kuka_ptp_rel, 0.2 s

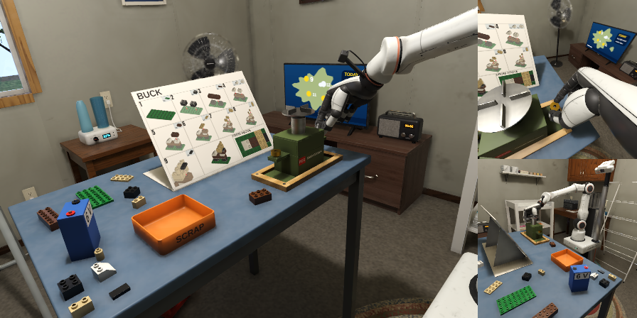R joints 21 -13 121 13 32 6, 596 -111 98, 33 37 -87, 76 -66 1, 8, tips 21 45 176, 22 89 178, 9 62 99, -14 57 89, -30 56 80. Torso joints 251. Base. Camera 57 679 398, 71 -60 -37, -67 -74 -9

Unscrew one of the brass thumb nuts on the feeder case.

PTP_REL {A1 3.42, A2 2.87, A3 -2.79, A4 9.98, A5 6.53, A6 -20.11}
GRIP(0.0)
SET_middle({middle_x 0.1, middle_y -0.2, middle_z -1.7})
SET_ring({ring_x 0.1, ring_y 0.7, ring_z -2.4})
SET_little({little_x 0.4, little_y 0.0, little_z -1.2})
